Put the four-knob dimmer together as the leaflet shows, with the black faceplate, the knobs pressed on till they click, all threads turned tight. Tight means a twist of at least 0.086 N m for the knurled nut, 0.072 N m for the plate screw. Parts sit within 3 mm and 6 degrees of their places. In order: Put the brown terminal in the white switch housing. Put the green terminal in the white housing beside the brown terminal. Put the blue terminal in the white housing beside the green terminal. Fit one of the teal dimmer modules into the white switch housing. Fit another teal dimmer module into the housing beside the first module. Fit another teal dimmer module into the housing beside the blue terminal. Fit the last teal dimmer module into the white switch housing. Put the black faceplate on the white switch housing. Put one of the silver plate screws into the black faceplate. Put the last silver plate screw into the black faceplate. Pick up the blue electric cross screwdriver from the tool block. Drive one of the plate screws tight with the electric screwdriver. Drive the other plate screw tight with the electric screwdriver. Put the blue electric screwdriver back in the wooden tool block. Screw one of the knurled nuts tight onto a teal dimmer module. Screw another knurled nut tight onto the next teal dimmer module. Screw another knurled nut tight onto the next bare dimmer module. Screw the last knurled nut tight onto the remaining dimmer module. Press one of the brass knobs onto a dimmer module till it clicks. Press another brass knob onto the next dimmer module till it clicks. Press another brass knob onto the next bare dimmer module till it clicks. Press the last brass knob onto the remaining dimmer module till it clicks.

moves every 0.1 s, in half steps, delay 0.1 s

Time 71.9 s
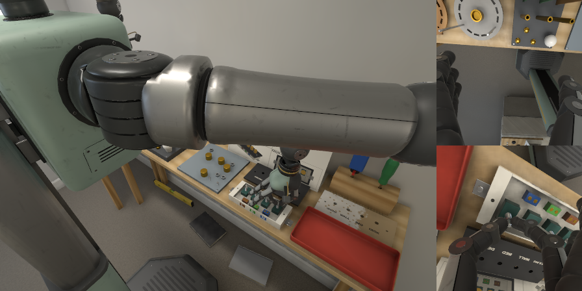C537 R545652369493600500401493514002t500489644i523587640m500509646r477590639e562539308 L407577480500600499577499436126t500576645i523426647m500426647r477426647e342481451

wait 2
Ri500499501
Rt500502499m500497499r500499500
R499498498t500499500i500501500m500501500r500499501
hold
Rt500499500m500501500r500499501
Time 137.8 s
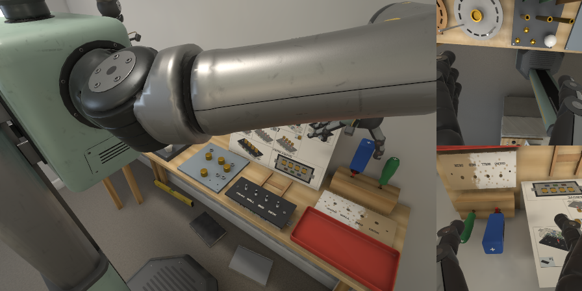C537 R589603378507599511420499560116t500432645i523603629m500566647r477603629e560517302 L407577480500600499577499436126t500576645i523426647m500426647r477426647e342481451

R425522553497474499500t500507500m500489500
R425520553497474499500t500506500m500489500
R424524551496474502500t500506500m500489500
R428522549496476502500t500507499m500488495
R427522552498476501500t500508499m500488491e500496566
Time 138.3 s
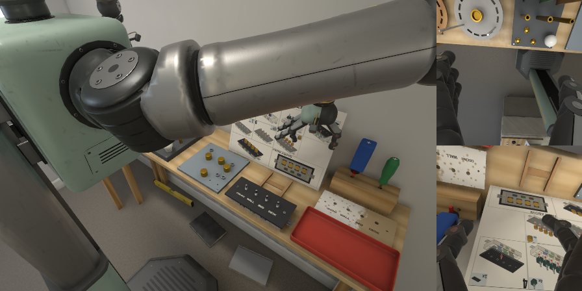C537 R571609392505599510409501541091t500442646i523603629m500551647r477603629e562516315 L407577480500600499577499436126t500576645i523426647m500426647r477426647e342481450

R425524553498474501500t500508499m500489487e496496572
R427524552496474502500t500508498m500490488e495502573
R425524553496474502500t500509495m500490492e492508577
R427522552498474501500t500510492m500490496e487508577
R427522552498474501500t500510489m500490499e482506579
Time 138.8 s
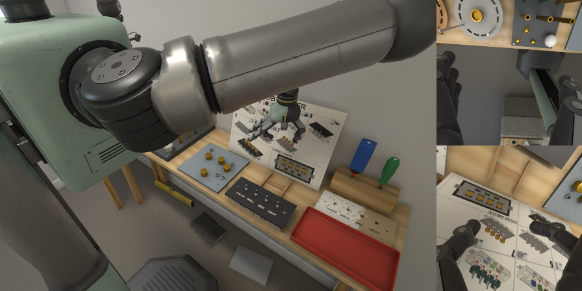C537 R548616408502600507401501515059t500454643i523603629m500531632r477603629e560516335 L407577480500600499577499436126t500576645i523426647m500426647r477426647e342481451

R427522552498476501500t500510488m500495500e476508582
R427524552498474501500t500510491m500495500e472510582
R429526551499474503500t500508495
R427526552499474503500t500507499m500497500
R429524551498474501500t500506500
